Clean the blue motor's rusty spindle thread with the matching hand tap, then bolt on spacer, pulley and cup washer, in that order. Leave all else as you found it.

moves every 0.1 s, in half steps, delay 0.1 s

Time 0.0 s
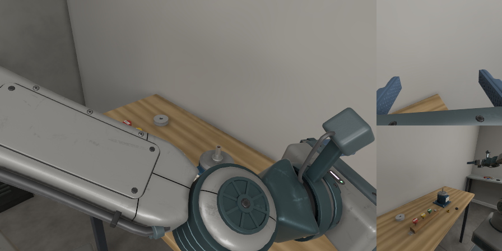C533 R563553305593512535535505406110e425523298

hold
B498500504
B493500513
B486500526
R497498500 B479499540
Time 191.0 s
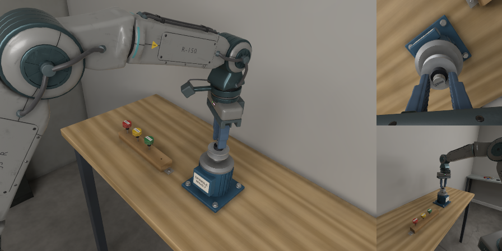C533 R525604385500600500467500595026e453532337

R500500500498380499500
R500500500498380499500
R499500502498378499500
R500500500497378498500
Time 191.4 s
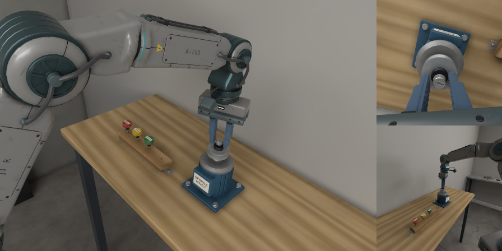C533 R525604385500600500406500534026e456532333

R501500498497380498500
R498500499498380499500
R500500500498380499500e517506478
R500500500498380499500
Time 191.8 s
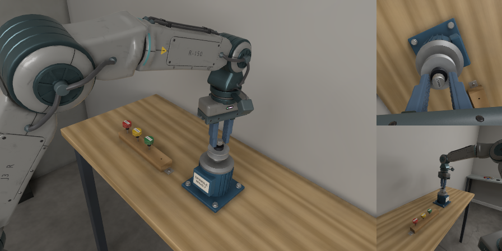C533 R525604385500600500415500448026e458533330

R500500500498380499500
R500500500498380499500
R498500499498380499500
R500500500500380497500
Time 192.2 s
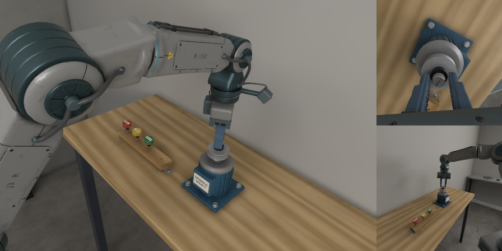C533 R525604385500600500487500401026e462535326

R500500500500388497474e520510477
R500500500498430499500
R500500500500474500500
hold
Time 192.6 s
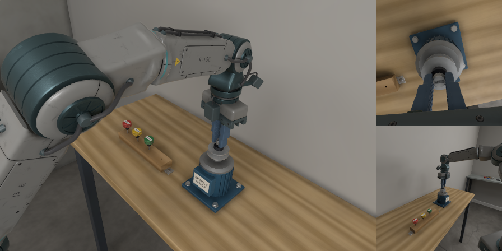C533 R525604385500600500557500418016e465536322

hold
hold
R500500500500550500500
R500500500502600501500
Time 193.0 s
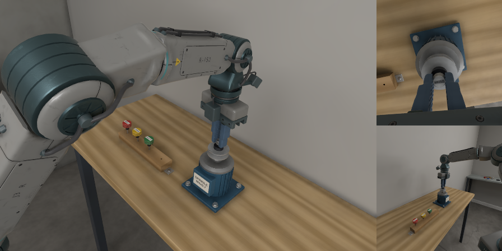C533 R525604385500600500556500417016e465536322

R500500500502618501500
R500500500503620502500
R500500500503620502500
R500500500503620502500
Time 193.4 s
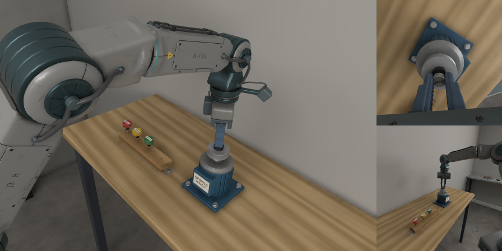C533 R525604385500600500472500404016e461534326

R501500498502620501500e489496512
R500500497502620501500
R500500497502620501500
R500500497502620501500
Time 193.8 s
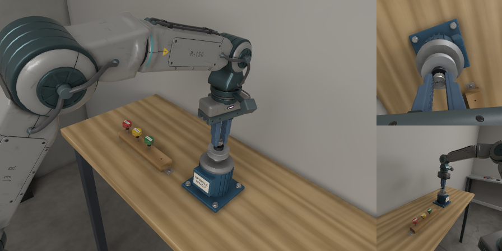C533 R525604386500600500408500461016e458533330

R498500496502620501500
R498500496502620501500
R497500498500622503500
R497500498500622503500
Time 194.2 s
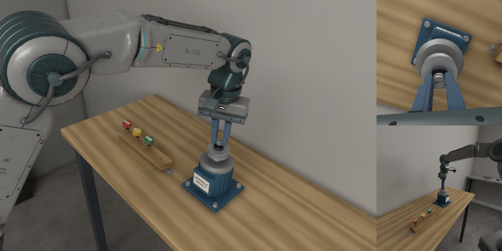C533 R525604386501600500412500547016e455532334

R497500498503620502500e493498510
R497500498503620502500
R497500498503620502500
R496500499500620503500
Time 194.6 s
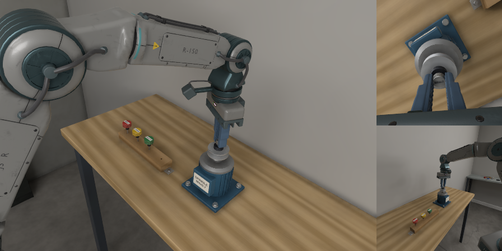C533 R525604385500600500482500598016e453532337

R496500499503620502500
R496500499503620502500
R496500499503620502500
R497500500502620501500e493500510
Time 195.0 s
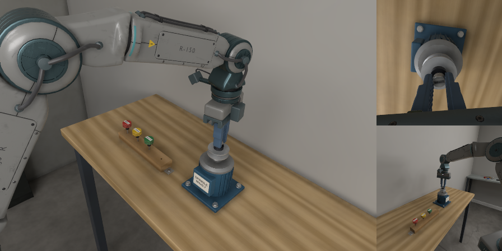C533 R525604385500600500565500576016e451532341

R497500500502620501500
R497500500503620500500
R499500502503620500500
R499500502503620500500
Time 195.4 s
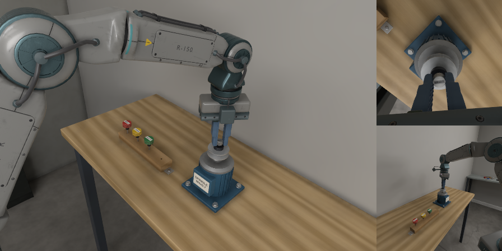C533 R525604385500600500600500497016e449532344

R499500502503620500500
R499500502503612500500
R499500502503570500500
R499500502502518501510
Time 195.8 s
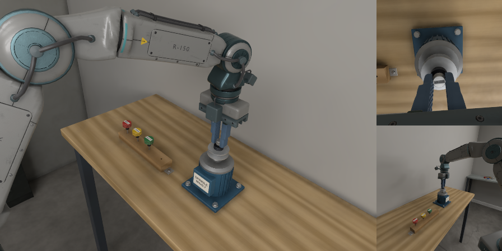C533 R525604385500600500566500425016e446533348

R499500502500454500500
R500500500498406499500e513496480
R501498498498384499500
R501498498498380499500
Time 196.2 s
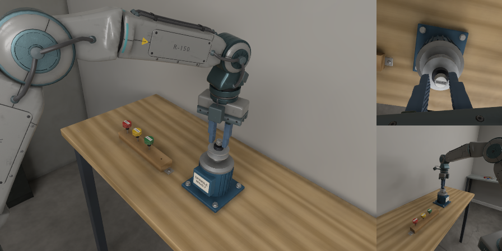C533 R525604385500600500591500458026e447533346

R499500502497380500500
R500500500497380500500
R501500498498380499500
R500500500498380499500
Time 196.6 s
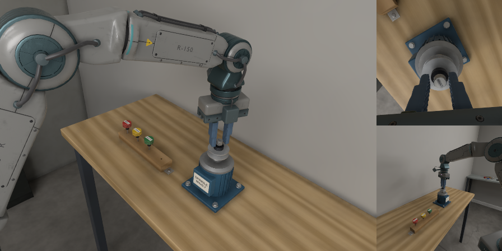C533 R525604385500600500590500544026e449532343

R500500500498378499500
R500500500498378499500e513500480
R498500499498380499500
R498498499497380500500
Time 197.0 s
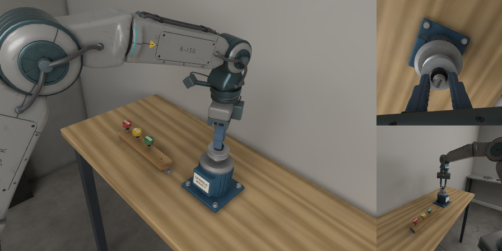C533 R525604385500600500522500598026e451532339

R500500500497380500500
R502500501498380499500
R500500500498380499500
R500500500498380499500e513502480
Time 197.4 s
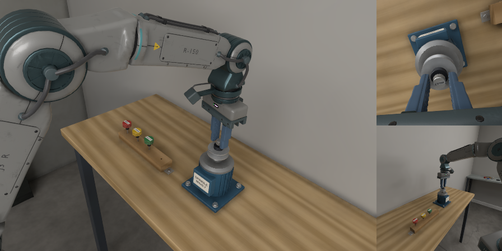C533 R525604385500600500438500578026e454532336

R500500500498380499500
R501500498498380499500
R499500502498380499500
R500500500498380499500
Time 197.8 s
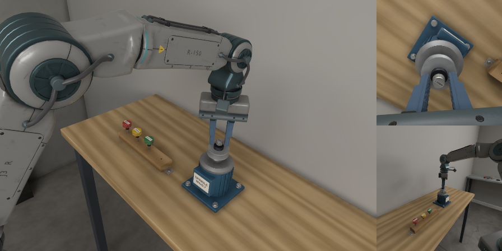C533 R525604385500600500400500501026e456533332

R498500499498380499500
R498500499500380497500e514504478
R500500500500380497500
R501500498498380499500
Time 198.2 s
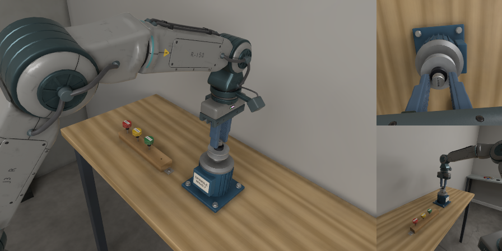C533 R525604385500600500436500423026e459534329

R499500502497380498500
R499500502500380497500
R500500500500380497500e521510476
R501500498498388499474
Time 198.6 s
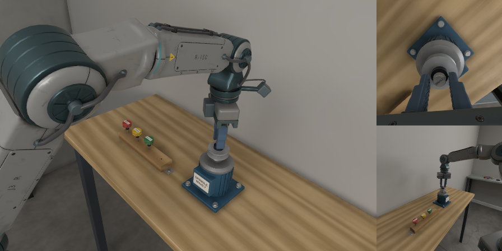C533 R525604385500600500520500402026e462535325

R501500498498430499500
R500498500500474500500
R498500499
R498500499500500500500
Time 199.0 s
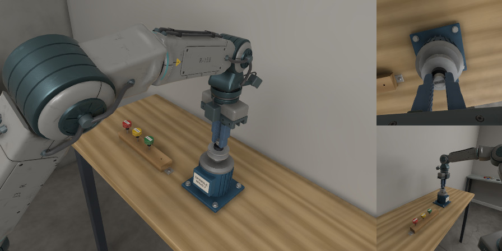C533 R525605385500600500559500419016e465537322

hold
hold
R498500499502550501500
R498500499502600501500
R498500499500620503500
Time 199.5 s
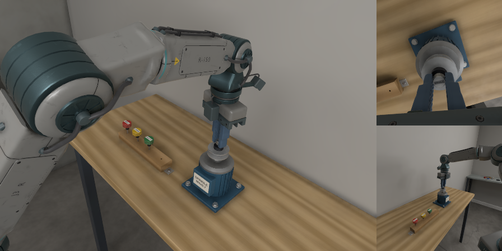C533 R525605385500600500538500408016e464536323

R498500499500622503500
R498500499502622501500
R498500499502622501500
R498500499503622502500e489494514
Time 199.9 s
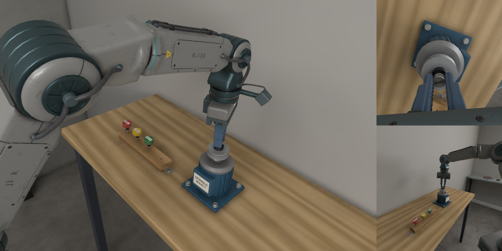C533 R525605385500600500453500412016e460534327

R498500499503622502500
R498500499502622501500
R498500499502624501500
R498500499502624501500
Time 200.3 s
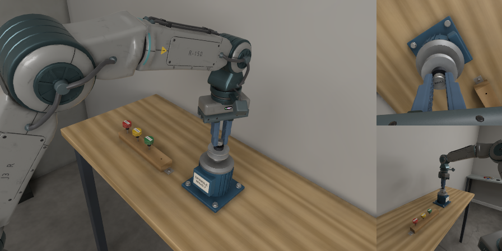C533 R525605386500600500402500481016e457533331

R498500499503622502500
R497500498503622502500e492498511
R497500498503622502500
R497500498500622503500
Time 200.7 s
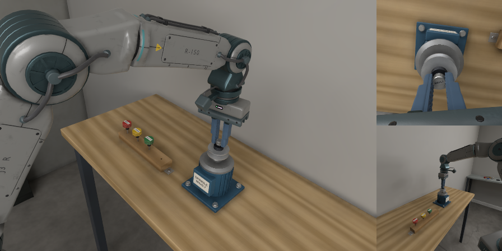C533 R525605386501600500424500565016e455532334

R497500498500622503500
R497500498503622502500
R496500499503622502500
R496500499503622502500
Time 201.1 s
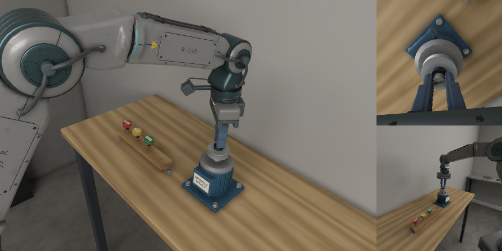C533 R525605385501600500502500600016e452532338

R497500500503622502500e493500512
R497500500503624502500
R497500500503624502500
R497500500503622500500
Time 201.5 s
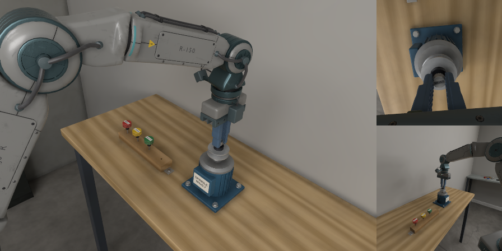C533 R525605385500600500580500560016e451532341

R497500500503620500500
R497500500503620500500e492502511
R497500500502622501500
R499500502502622501500
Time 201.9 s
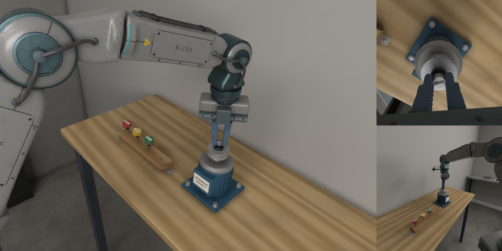C533 R525605385500600500597500476016e448532345

R499498502503612500500
R499498502503570500500
R499498502502518501510
R500498500500456500500
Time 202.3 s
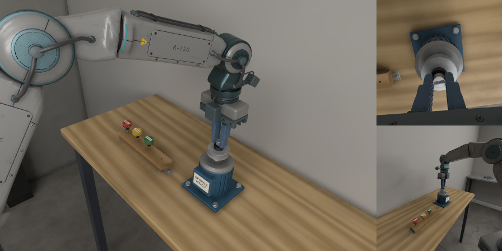C533 R525604385500600500563500422016e446533348

R500500500498406499500
R498500499498384499500
R500500500498380499500
R500500500498380499500e514496478
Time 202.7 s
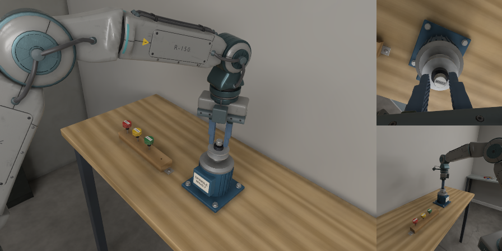C533 R525604386500600500598500479026e447533346

R500500500497378500500
R501500498497380500500
R500500500498380499500
R500500500498380499500
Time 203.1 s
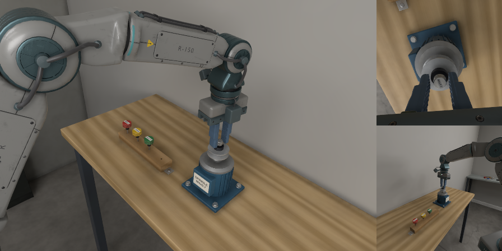C533 R525605385500600500578500563026e450532342

R498498499498380499500
R500500500498380499500
R500500500498380499500
R500500500497380500500e517502480
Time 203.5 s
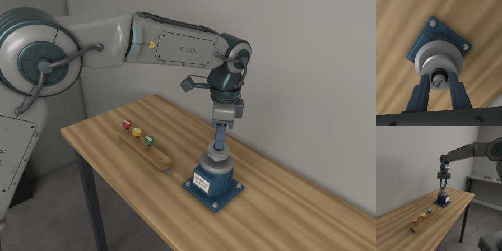C533 R525605385500600500500500600026e451532339

R500500500497380500500
R501500498498380499500
R500500500498378499500
R499500502498380499500
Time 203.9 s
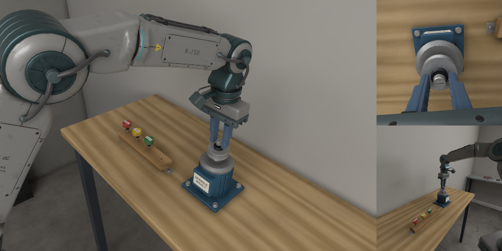C533 R525605385500600500422500563026e455532335

R500500500498380499500
R500500500498380499500
R500500500498380499500e514504478
R500500500500380497500
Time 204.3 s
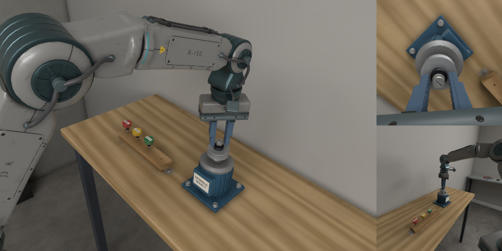C533 R525605385499600500402499479026e457533332

R498500499500380497500
R498500499497380498500
R500500500497380498500
R500500500498380499500
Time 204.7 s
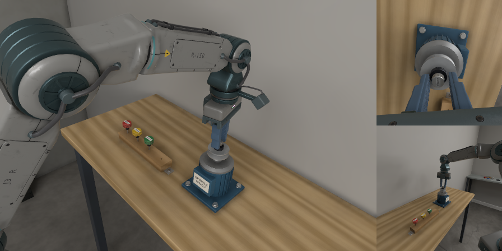C533 R525605385500600500455500411026e460534328

R500500500498380499500e521510476
R500500500498380499500
R501500498498388499474
R500500500500428500500
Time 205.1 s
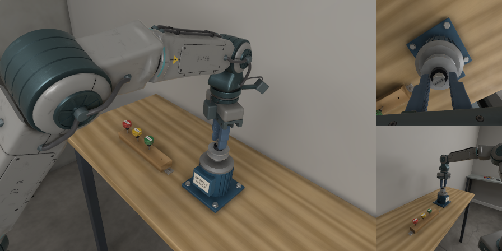C533 R525605385500600500540500409026e464535324

R500500500500474500500
hold
hold
hold
R500500500500550500500
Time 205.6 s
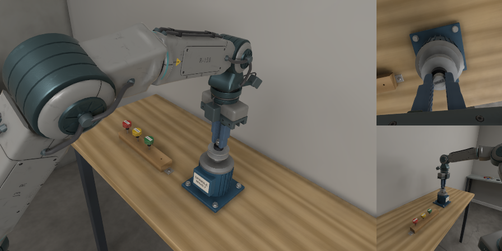C533 R525605385500600500559500419016e465536322

R500500500502598501500
R500500500502618501500
R500500500503620502500
R500500500503620502500
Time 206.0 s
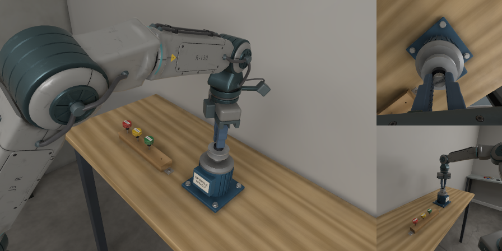C533 R525605385500600499506499400016e462535325

R500500500502620501500e488496513
R498500499502620501500
R500500497503620502500
R500500497502620501500
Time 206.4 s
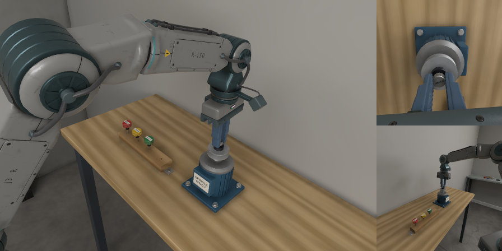C533 R525605386500600500426500433016e459534329

R500500497502620501500
R500500497502620501500
R497500498502620501500
R497500498500622503500
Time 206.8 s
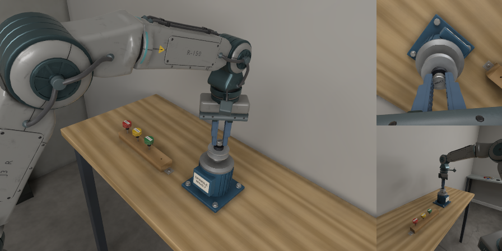C533 R525605386500600500401500515016e456533333

R497500498502622504500e493500512
R497500498503620502500
R497500498502620501500
R497500498500620503500
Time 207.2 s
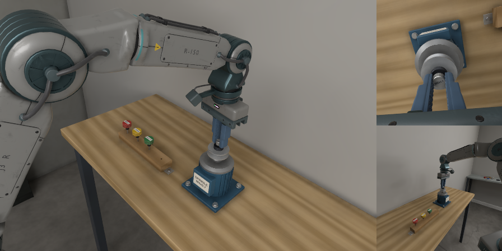C533 R525605386500600500450500587016e454532336

R496500499503620502500
R496500499503620502500
R496498499503620502500e493500510
R497498500503620502500
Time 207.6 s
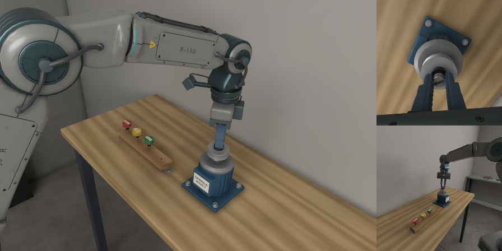C533 R525605385500600500536500593016e451532340

R497498500503620502500
R497498500502620501500
R497498500503620500500
R497498500503620500500
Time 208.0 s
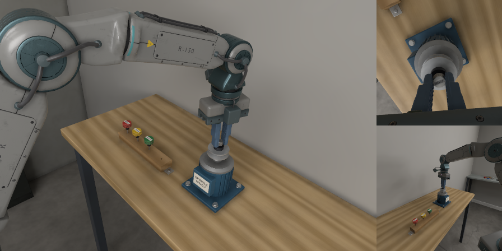C533 R525605385500600500595501530016e449533343

R499498502503620500500e493500512
R499498502503620500500
R499498502503612500500
R499498502502570501500
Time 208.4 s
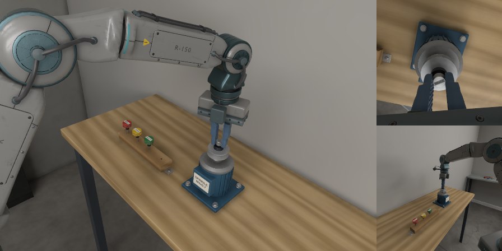C533 R525605385500600500584500445016e447533346

R499498502502518501510
R500498500500454500500
R500498500498406499500
R500500500498384499500
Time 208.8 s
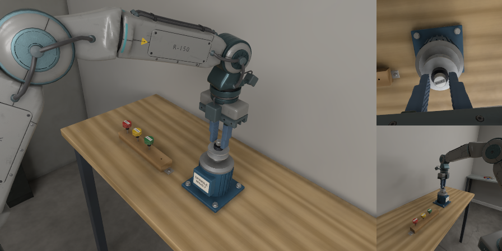C533 R525604385500600500573500432026e447533348

R500502500497380500500
R500502500497380500500
R500500500497380500500e514498478
R498498499500380500500
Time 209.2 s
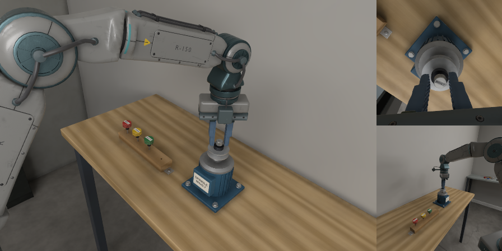C533 R525605386500600499599500512026e449532344

R501498498500380500500
R500500500498380499500
R499500502498380499500
R498500499498378499500
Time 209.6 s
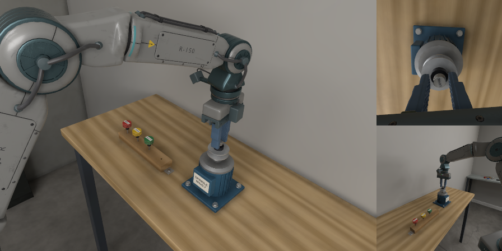C533 R525605385500600500553500585026e451532340

R500500500498378499500
R500500500497380498500
R500500500497380498500e514502481
R500500500498380499500
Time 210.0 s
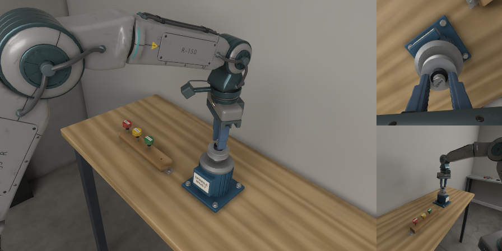C533 R525605385500600500467500594026e453532337

R501500498497380500500
R500500500498380499500
R500500500498380499500
R500500500498380499500
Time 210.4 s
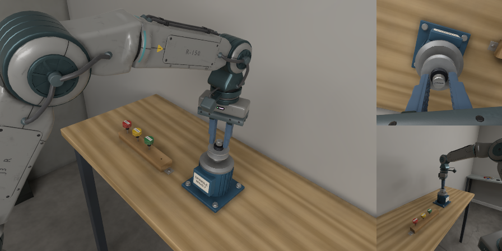C533 R525605385500600500406500534026e456532333

R500500500497380498500
R500500500498380499500e514504478
R498500499498380499500
R501500498498380499500
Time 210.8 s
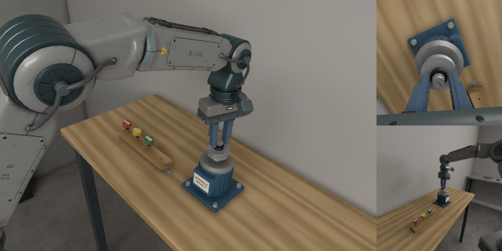C533 R525605385500600500415500448026e458533330

R499500502498380499500
R499500502500380497500
R500500500500380497500e518508476
R498500499498380499500
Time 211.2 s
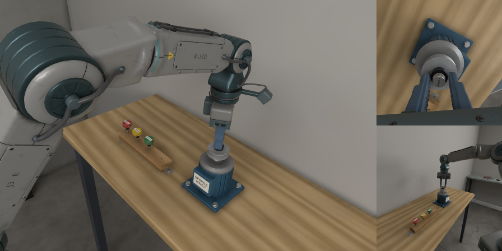C533 R525605385500600500487500401026e461534326

R501500498498388499474
R500500500498430499500
R500498500500474500500
hold
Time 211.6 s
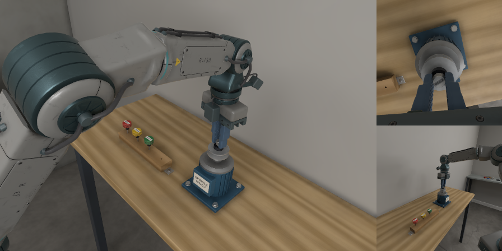C533 R525605385500600500557500418016e465536322

hold
hold
hold
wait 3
R500498500500550500500
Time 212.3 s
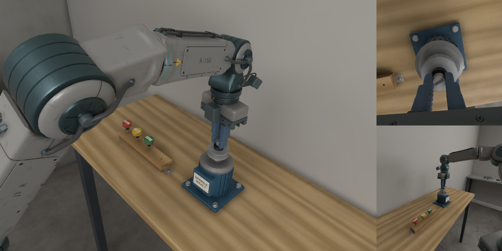C533 R525605385499600500559500419016e465536322

R500498500502598501500
R500498500502618501500
R500498500502620501500
R500498500502620501500
